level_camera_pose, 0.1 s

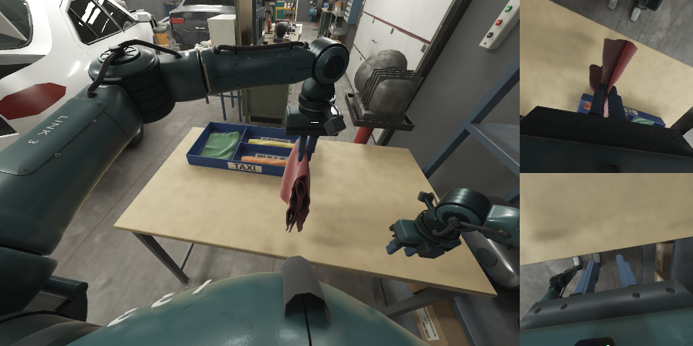R 372 497 207, 2 100 6, 99 -1 -13, 36. L 111 301 362, 0 100 -1, -100 0 4, 8. Base. Head 10 45. Camera 629, 0 71 71, 100 0 0
R593624302502600506599499487036 L528575340500600499400500504008 B500500500 E500500

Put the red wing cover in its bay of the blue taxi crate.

L528575340500600499400500503004 B500503495
